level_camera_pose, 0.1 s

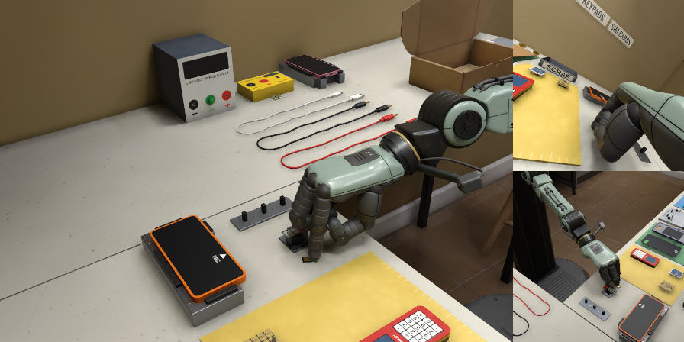R 58 446 513, -41 89 -20, -88 -44 -19, 0, tips 27 53 96, 23 58 149, 8 53 90, -14 48 80. Camera 461, -3 52 85, 100 6 0
R514612378459589480412456481000t500500500i500500500m500500500r500500500

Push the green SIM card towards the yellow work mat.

R516612379460589480412456481000t501499500m500499500
